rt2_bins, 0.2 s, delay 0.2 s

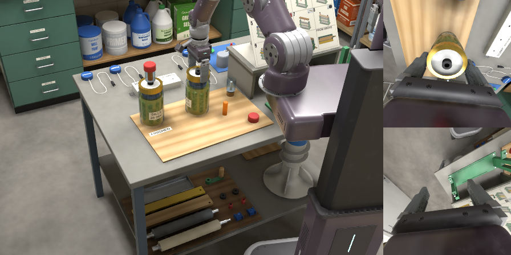R 403 -292 1142, 0 0 -100, 0 100 0, 94. L 498 352 943, -1 0 -100, 95 31 -1, 88. Base. Camera -970 608 1879, 77 -12 -63, -14 -99 2

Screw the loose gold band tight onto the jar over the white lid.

0 128 128 128 128 128 128 0 128 128 128 128 128 50 62 128 128 128
